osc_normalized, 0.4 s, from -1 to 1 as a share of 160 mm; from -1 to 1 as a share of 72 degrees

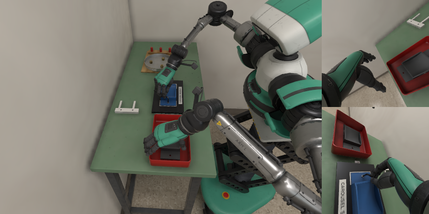R 493 -86 71, 12 6 -99, 56 82 12, 0, tips 16 38 124, 24 53 126, 7 53 125, -10 43 56, -22 42 51. L 463 279 169, 0 0 -100, -100 1 0, 96, tips 15 10 124, 21 -102 125, 4 -104 125, -12 -104 121, -28 -102 104. Base. Camera 448 622 695, 6 -70 -71, -100 -7 -2

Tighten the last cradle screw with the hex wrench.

[-0.003, -0.004, -0.001, 0.001, 0.000, -0.029, 1.00, 0.000, 0.000, 0.000, 0.000, 0.000, 0.000, 0.000, 0.000, 0.000, 0.000, 0.000, 0.000, 0.000, 0.000, 0.000, 0.000, 0.000, 0.000, 0.000, 0.000, 0.000, -1.00, 0.000, 0.000, 0.000, 0.000, 0.000, 0.000, 0.000, 0.000, 0.000, 0.000, 0.000, 0.000, 0.000, 0.000, 0.000, 0.000, 0.000, 0.000]
